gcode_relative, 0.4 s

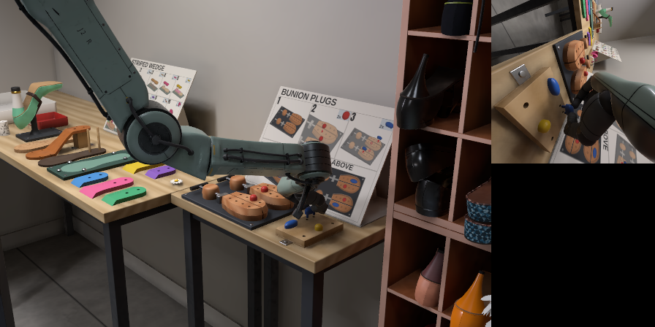R 682 -156 43, 68 -10 -72, 15 99 0, 3, tips 22 38 129, 24 69 131, 8 52 81, -13 49 72. Camera -414 -841 597, 73 60 -32, 63 -78 -1

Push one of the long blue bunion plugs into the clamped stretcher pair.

G91 G1 X-6.3 Y15.0 Z19.9 A0.0 B0.2 C-7.3 S0.0
M100 (middle) 0.0 1.0 -0.2
